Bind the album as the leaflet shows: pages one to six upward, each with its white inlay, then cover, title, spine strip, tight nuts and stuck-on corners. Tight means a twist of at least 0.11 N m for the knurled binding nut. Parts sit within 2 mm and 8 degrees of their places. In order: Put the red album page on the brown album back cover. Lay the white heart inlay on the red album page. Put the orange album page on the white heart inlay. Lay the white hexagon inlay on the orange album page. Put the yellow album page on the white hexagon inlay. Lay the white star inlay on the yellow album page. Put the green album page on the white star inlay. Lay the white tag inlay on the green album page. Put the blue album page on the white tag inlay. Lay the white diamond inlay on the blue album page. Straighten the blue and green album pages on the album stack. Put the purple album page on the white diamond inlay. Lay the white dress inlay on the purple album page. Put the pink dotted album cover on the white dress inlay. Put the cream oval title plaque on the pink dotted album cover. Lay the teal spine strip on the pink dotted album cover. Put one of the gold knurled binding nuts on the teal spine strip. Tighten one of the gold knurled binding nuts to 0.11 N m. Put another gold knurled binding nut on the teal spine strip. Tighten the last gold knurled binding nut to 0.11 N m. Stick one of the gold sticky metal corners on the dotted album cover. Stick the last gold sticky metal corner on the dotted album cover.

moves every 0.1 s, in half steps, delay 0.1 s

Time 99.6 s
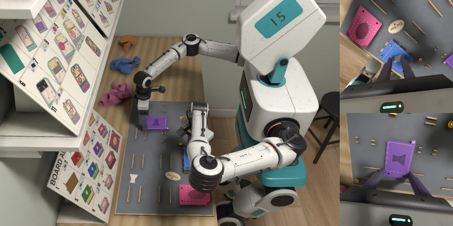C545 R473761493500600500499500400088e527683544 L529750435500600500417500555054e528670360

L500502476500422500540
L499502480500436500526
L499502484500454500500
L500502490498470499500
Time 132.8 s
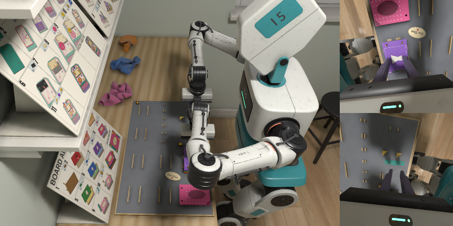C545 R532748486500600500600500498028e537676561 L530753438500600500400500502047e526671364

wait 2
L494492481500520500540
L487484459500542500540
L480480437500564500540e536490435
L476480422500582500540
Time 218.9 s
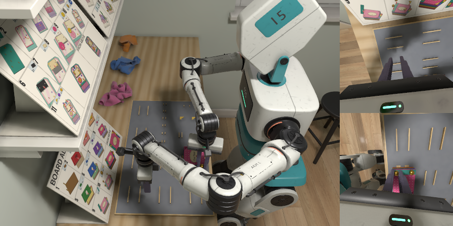C545 R536753423499600500403499524017e524683497 L482747396500600500502500600027e537670346

R500500500500616500500
R500500500500616500500
R500500500500618500500
R500500500500618500500e500500500
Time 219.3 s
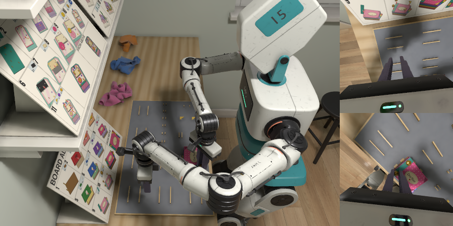C545 R536753423500600501457500590017e524684497 L482747396500600500502500600027e537670346

R500500500500616500500
R500500500500616500500
R500500500500618500500e500500500
R500500500500618500500
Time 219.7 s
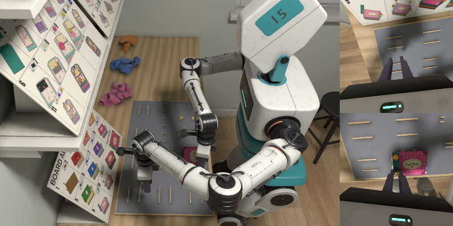C545 R536753423501600500533500594017e524684497 L482747396500600500502500600027e537669346

R501500498500618500500
R501500498502618501500e500500500
R501500498500618500500
R500500500500616500500
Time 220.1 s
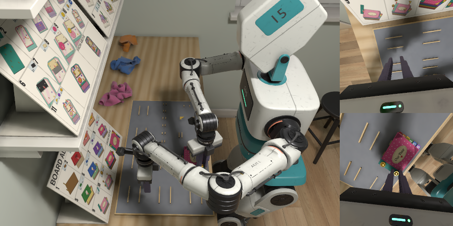C545 R536753423500600500598500522017e524684498 L482748396500600500502500600027e537669346

R500500500500616500500e500500500
R500500500500618500500
R500500500500618500500
R498500499500618500500e501498496
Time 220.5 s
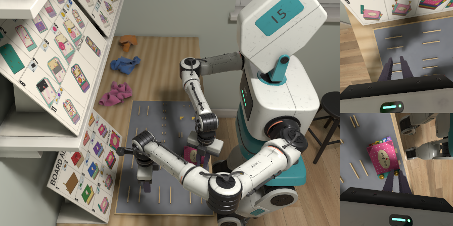C545 R536753423500600500585499447017e524684498 L482747396500600500502500600027e537669346

R498500499500618500500
R498500499500616500500
R500500500502616501500
R500500500502618501500e500500500
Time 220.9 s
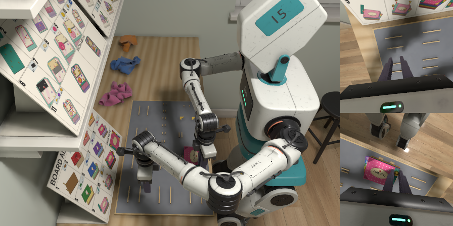C545 R536753423500600500500500400017e524685497 L482747396500600500502500600027e537669346

R500500500499618502500
R500500500499610502510
R500500500500568500500
hold
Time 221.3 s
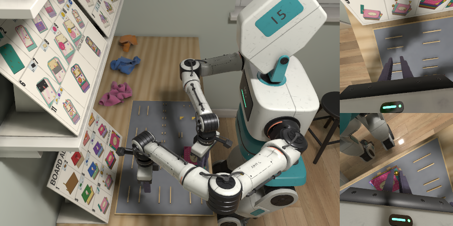C545 R536753423499600500431500428017e524686497 L482747396500600500502500600027e537670346

R500500500500504500500
R500500500
hold
R500500500500498500500
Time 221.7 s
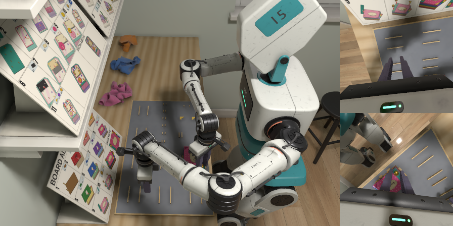C545 R536753423500600500423500436027e524686497 L482747396500600500502500600027e537669346

hold
hold
R500500500500450500500
R500500500500400500500e499490502
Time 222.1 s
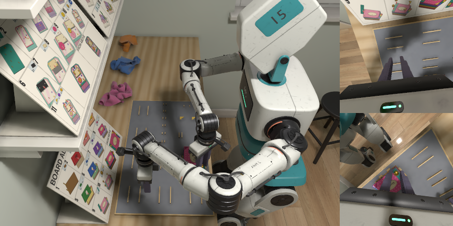C545 R536753423500600500427500431027e524686497 L482747396500600500502500600027e537670346

R500500500500384500500
R500500500500384500500
R500500500501384498500
R500500500500382500500e500494500
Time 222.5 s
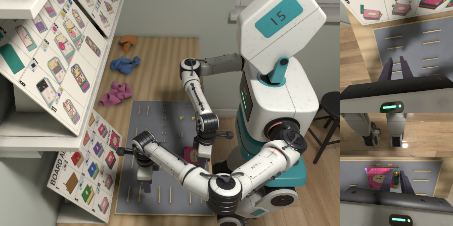C545 R536753423500600500506500400027e524685497 L482747396500600500502500600027e537670346

R501500498500382500500
R500500500500382500500
R500500500500382500500
R500500500500384500500
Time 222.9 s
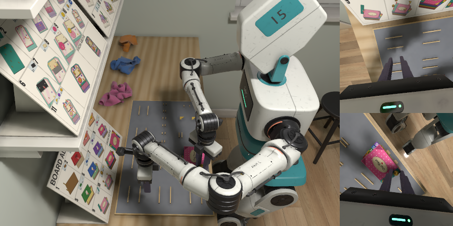C545 R536753423500600499582500443027e524685498 L482747396500600500502500600027e537670346

R500500500500384500500e501492496
R500500500500382500500
R500500500500382500500
R500500500500382500500
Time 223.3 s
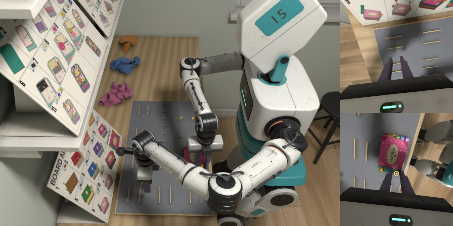C545 R536753423501600500596500529027e524684498 L482747396500600500502500600027e537669346

R500500500500382500500
R500500500500384500500
R500500500500384500500e501492496
R500500500500382500500
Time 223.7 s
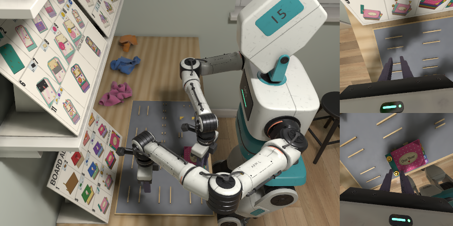C545 R536753423501600500548499588027e524684497 L482747396500600500502500600027e537669346

R500500500500382500500
R500500500500384500500
R500500500500384500500
R500500500498382499500e499492502
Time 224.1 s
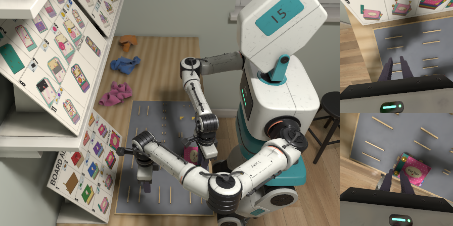C545 R536753423500600501451499587027e524684497 L482747396500600500502500600027e537669346

R500500500498382499500
R497500500500392500473
R500498500500432500500
R500500500500476500500
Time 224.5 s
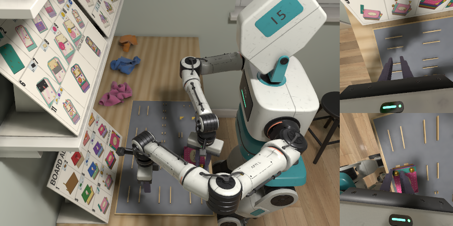C545 R536753423500600501403500524027e524683497 L482747396500600500502500600027e537670346

hold
hold
hold
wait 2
R500500500500550500500
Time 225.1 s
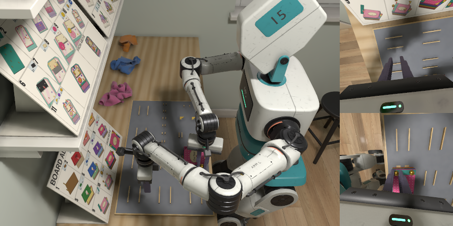C545 R536753423500600500402500519017e524683497 L482747396500600500502500600027e537670346

R500502500500600500500
R500502500500616500500e500500500
R500500500500616500500
R500502500500618500500
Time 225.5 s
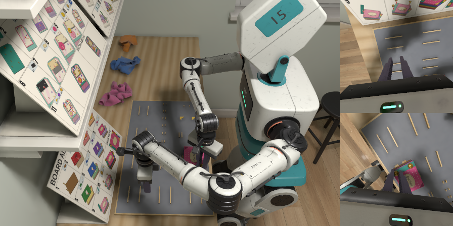C545 R536753423500600500438500578017e524683497 L482747396500600500502500600027e537669346

R500502500500618500500e500502500
R500502500500616500500
R501500498500616500500
R501500498500618500500e501498496
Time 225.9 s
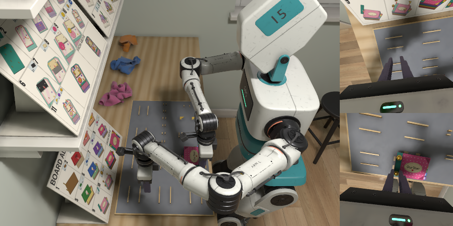C545 R536753423501600500522500597017e524684498 L482747396500600500502500600027e537669346

R501502498500618500500
R501502498500618500500
R501500498500618500500
R501500498500616500500e501498496
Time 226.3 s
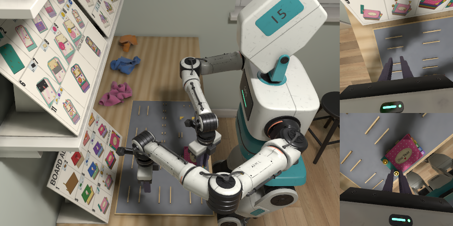C545 R536753423500600500590500543017e524684498 L482747396500600500502500600027e537669346

R501502498500616500500
R500502497500618500500
R500502497500618500500
R500502497500618500500e500500500
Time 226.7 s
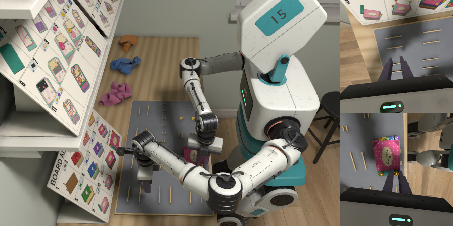C545 R536753423500600500594500467017e524684498 L482747396500600500502500600027e537669346

R500500497499618502500
R498502499499616502500
R498500499500616500500
R498500499500618500500e500500500
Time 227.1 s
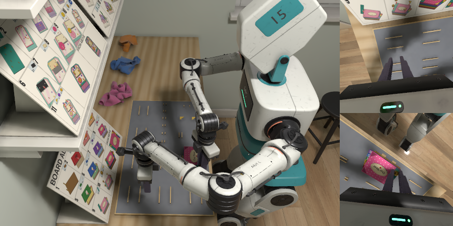C545 R536753423500600500523500403017e524685497 L482747396500600500502500600027e537669346

R498500499499618502500
R498500499499618502500
R498500499499610502510
R498500499500568500509
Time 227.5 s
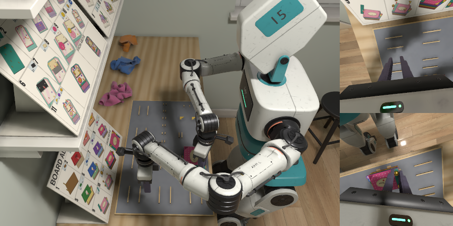C545 R536753423500600500438500421017e524686497 L482747396500600500502500600027e537670346

hold
R502502501
hold
hold
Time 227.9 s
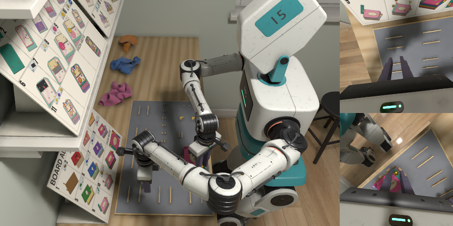C545 R536753423500600500424500435026e524686497 L482747396500600500502500600027e537670346

R500500500
hold
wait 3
R500500500500454500500e500494500
R500500500500408500500
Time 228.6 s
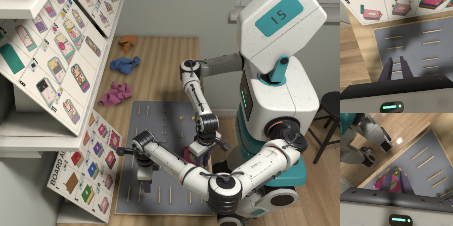C545 R536753423500600500434500425026e524686497 L482747396500600500502500600027e537669346

R500500500500390500500
R500500500500390500500
R500500500500390500500e499490502
R500500500500388500500
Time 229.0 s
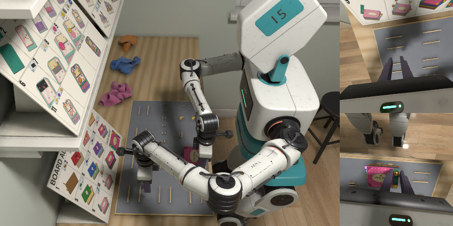C545 R536753423500600500501500400026e524686497 L482747396500600500502500600027e537669346

R500500500500388500500
R501500498501390498500
R500500500501390498500
R500500500500390500500e500494500
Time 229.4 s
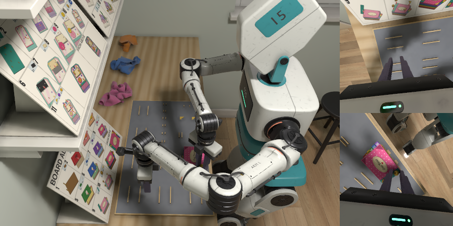C545 R536753423500600500582500443026e524685497 L482747396500600500502500600027e537670346

R500500500500390500500
R500500500500390500500
R500500500500390500500
R500500500500388500500e500496500
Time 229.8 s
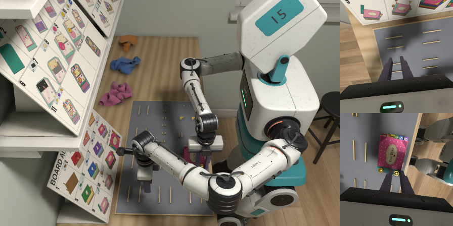C545 R536753423500600500597500524026e524684497 L482747396500600500502500600027e537669346

R500500500500388500500
R500500500500390500500
R500500500500390500500
R500500500500390500500e500496500
